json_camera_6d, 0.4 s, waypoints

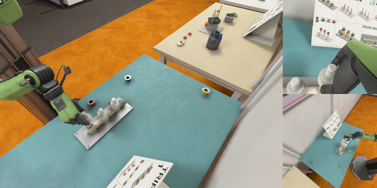R -225 97 605, 32 49 81, 43 69 -58, 22, tips 15 21 124, 15 71 125, 6 45 63, -10 43 56. Base. Camera 641, -4 -63 -77
{"arm": {"position": [-0.225, 0.097, 0.605], "rotation": [0.846, -0.533, -0.012, 0.427, 0.692, -0.582], "gripper": 0.022, "thumb": [0.015, 0.021, 0.124], "index": [0.015, 0.071, 0.125], "middle": [0.006, 0.045, 0.063], "ring": [-0.010, 0.043, 0.056]}, "base": [0.000, 0.000, 0.000]}

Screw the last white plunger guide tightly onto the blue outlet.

{"arm": {"position": [-0.229, 0.121, 0.624], "rotation": [0.846, -0.533, -0.001, 0.433, 0.689, -0.580], "gripper": 0.007, "thumb": [0.016, 0.039, 0.120], "index": [0.017, 0.053, 0.120], "middle": [0.006, 0.045, 0.063], "ring": [-0.010, 0.043, 0.056]}, "base": [0.000, 0.000, 0.000]}
